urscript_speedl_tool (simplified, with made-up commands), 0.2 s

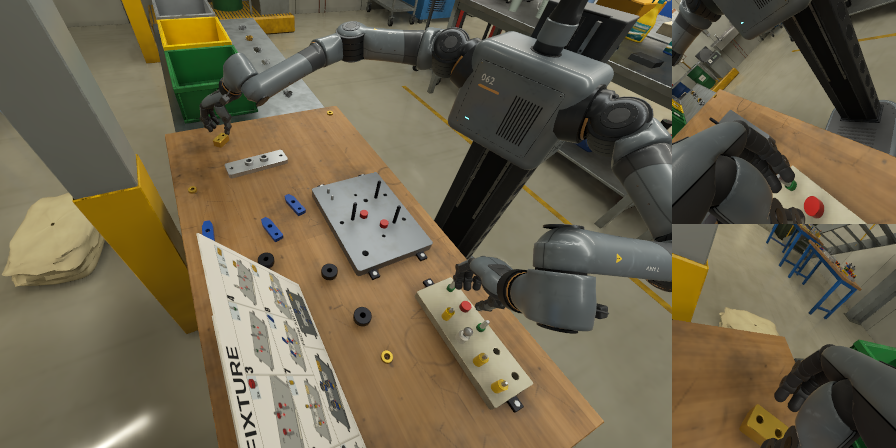R -338 565 859, 0 100 0, -95 0 32, 39, tips 17 19 124, 26 74 125, 6 75 124, -15 75 121. L 324 533 280, -1 100 0, 4 0 -100, 26, tips 17 -26 124, 25 -68 124, 6 -68 125, -14 -68 121. Base. Camera 626, 5 76 64, 100 -7 0

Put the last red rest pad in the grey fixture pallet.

right: speedl(in_tool([0.000, 0.000, 0.000, 0.00, 0.00, 0.00]), a=5)
right: rq_move(152)
right: set_thumb([0.000, 0.000, 0.000])
right: set_index([0.000, 0.000, 0.000])
right: set_middle([0.000, 0.000, 0.000])
right: set_ring([0.000, 0.000, 0.000])
left: speedl(in_tool([0.007, -0.004, 0.057, 0.00, 0.00, 0.00]), a=5)
left: rq_move(185)
left: set_thumb([0.000, 0.000, 0.000])
left: set_index([0.000, 0.000, 0.000])
left: set_middle([0.000, 0.000, 0.000])
left: set_ring([0.000, 0.000, 0.000])
set_base([0.000, 0.000, 0.00])
